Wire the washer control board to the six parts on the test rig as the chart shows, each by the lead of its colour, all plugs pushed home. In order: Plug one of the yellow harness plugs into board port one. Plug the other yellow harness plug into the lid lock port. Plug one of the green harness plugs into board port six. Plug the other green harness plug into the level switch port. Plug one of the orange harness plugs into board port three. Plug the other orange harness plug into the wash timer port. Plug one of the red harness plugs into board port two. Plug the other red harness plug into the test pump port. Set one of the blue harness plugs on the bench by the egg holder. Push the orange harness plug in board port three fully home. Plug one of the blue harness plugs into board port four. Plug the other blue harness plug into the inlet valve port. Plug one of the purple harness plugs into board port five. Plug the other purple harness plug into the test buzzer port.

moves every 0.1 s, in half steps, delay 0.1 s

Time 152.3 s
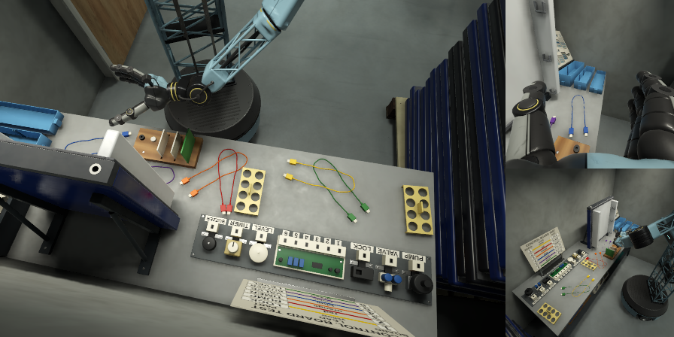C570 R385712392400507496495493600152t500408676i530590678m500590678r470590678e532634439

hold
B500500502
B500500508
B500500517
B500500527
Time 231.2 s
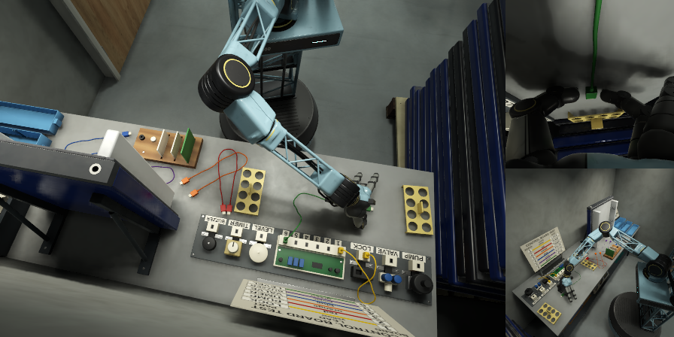C570 R600784318552586501517488598033t500471658i530625657m500528660r470625657e481664368

hold
Rt500499500
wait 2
Rt500503500m500497500
Rt500505500m500495500
hold
Rm500495500
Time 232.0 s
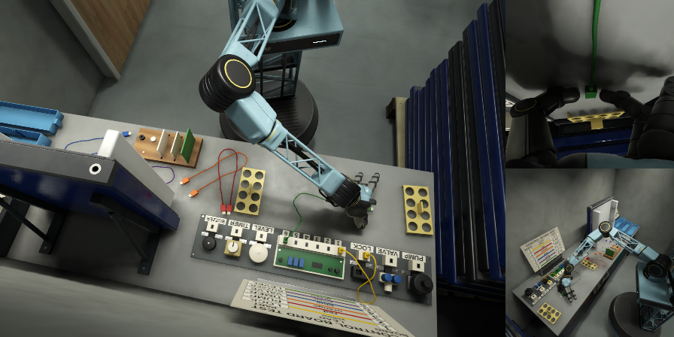C570 R600784318552586502517488598029t500473658i530625657m500525660r470625657e482664368

R500500500t500503500m500495500
Rm500495500
Rt500503500m500495500
Rt500504500m500495500
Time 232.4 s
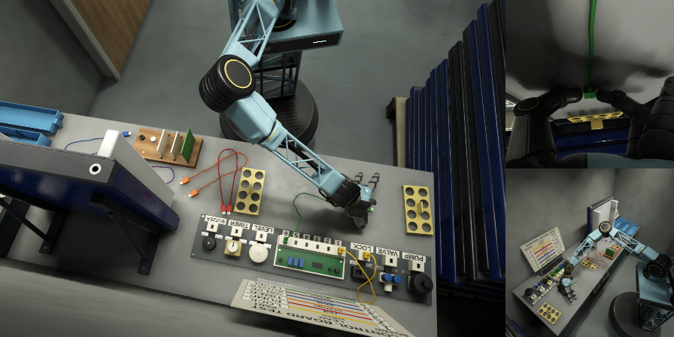C570 R600784318552586502517488598021t500476658i530625657m500520660r470625657e482665368

Rt500504500m500500501
Rt500505497i500498502m500490495r500498501
Rt500512493i500495505m500479487r500495504
Rt500517489i500492507m500471480r500493506
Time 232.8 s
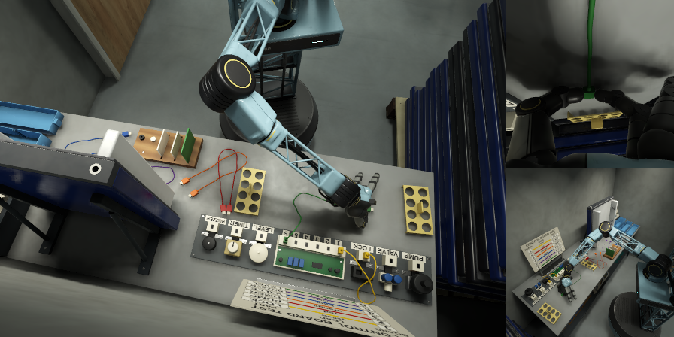C570 R600784318552586502517488598015t500479658i530625657m500517660r470624658e482664368

Ri500492507r500492506
R500502500t500519489i500492506m500471481r500492506
Ri500492506r500492506
Ri500493505r500492505
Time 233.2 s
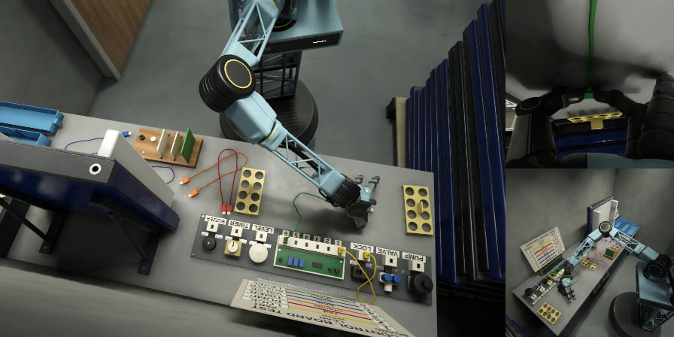C570 R600784318552586502517488598013t500479658i530615665m500516659r470615665e482665368

R502504500i500492505r500492505
Ri500495504r500492505
R500506500i500494504r500492505
Ri500493505r500492504
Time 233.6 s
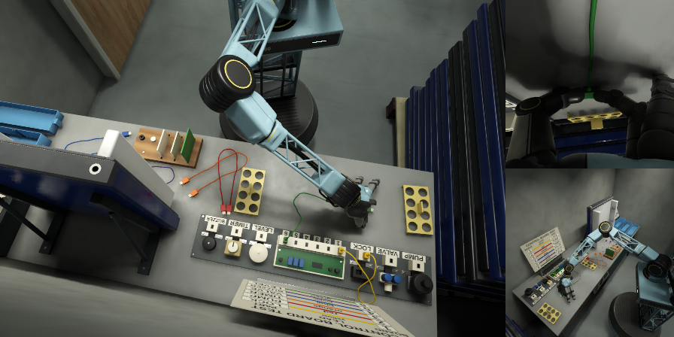C570 R601784318552586502517487598013t500479658i530612667m500516659r470605671e482665368

Ri500494504r500495502
Ri500496503r500497501
Rr500497501
hold
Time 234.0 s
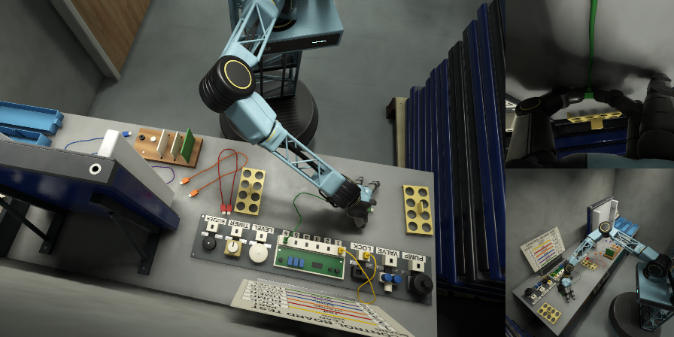C570 R600784318552586503517487598013t500479658i530611668m500516659r470598675e482665368

hold
Ri500511491r500514492
Ri500514489r500518490
Ri500513489r500517489
Ri500509492r500516488
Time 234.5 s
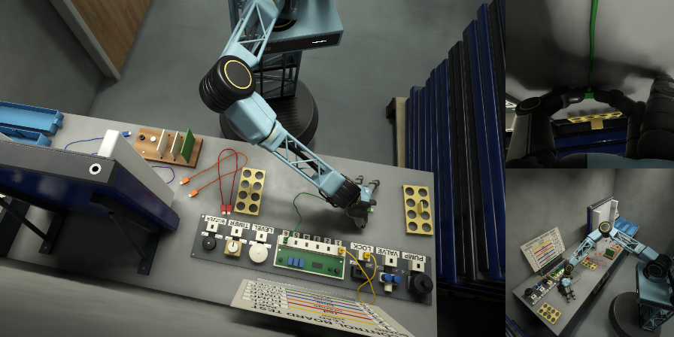C570 R600784318552586502517487598013t500480658i530618663m500516659r470606670e482665368

Ri500501500r500513490
Ri500497503r500508494
Rr500505497
Ri500497503r500503497
